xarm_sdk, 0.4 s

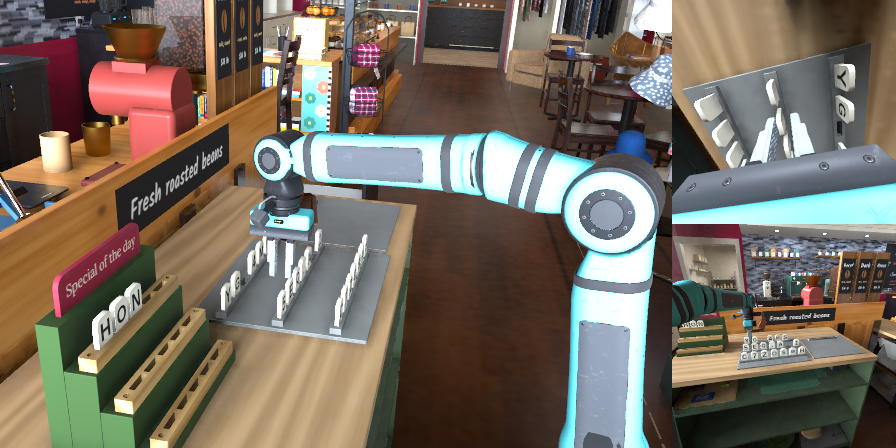R 677 49 96, 0 0 -100, 91 41 0, 20. Base. Camera -20 912 624, 52 -77 -36, -82 -57 5
arm.set_servo_cartesian([677.5, 49.4, 95.7, -180.0, -0.3, 114.2])
arm.set_gripper_position(153)
base.move(0.0, 0.0, 0.0)

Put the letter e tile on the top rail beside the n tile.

arm.set_servo_cartesian([677.0, 23.3, 85.8, -179.9, 0.2, 114.2])
